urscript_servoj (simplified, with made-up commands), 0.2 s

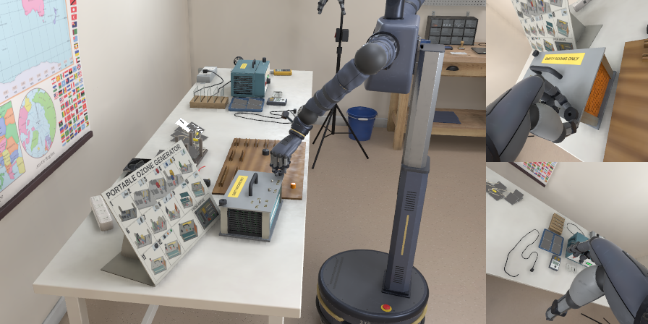R joints 41 123 -11 118 117 -70 19, 362 -411 545, 0 0 -100, 100 0 0, 96, tips 15 -12 123, 21 106 124, 4 106 125, -13 107 122, -28 104 102. L joints 9 102 -55 118 26 -50 117, 345 550 132, 0 0 -100, -59 -81 0, 10, tips 15 -28 124, 15 -62 125, 6 -44 70, -10 -40 62, -21 -40 56. Torso joints 922. Base. Camera -58 2094 909, 30 -86 -42, -94 -33 0
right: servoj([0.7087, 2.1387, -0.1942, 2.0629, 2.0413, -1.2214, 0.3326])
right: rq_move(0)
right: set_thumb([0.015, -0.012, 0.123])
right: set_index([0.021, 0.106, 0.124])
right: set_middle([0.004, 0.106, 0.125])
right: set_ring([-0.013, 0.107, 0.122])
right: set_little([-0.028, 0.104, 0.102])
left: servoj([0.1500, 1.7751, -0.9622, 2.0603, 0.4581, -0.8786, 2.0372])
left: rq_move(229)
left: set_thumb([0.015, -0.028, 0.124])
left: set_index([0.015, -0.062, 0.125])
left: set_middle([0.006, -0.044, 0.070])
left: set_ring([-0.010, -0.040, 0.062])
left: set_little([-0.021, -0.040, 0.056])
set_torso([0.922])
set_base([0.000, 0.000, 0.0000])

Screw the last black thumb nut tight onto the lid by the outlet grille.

right: servoj([0.7056, 2.1390, -0.1913, 2.0630, 2.0412, -1.2209, 0.3341])
left: servoj([0.1371, 1.8526, -1.0456, 2.0135, 0.2396, -0.5308, 1.9409])
left: rq_move(255)
left: set_thumb([0.016, -0.043, 0.120])
left: set_index([0.017, -0.049, 0.121])
left: set_middle([0.006, -0.044, 0.067])
left: set_ring([-0.010, -0.040, 0.059])
left: set_little([-0.021, -0.040, 0.054])
set_base([0.000, 0.000, -0.0002])
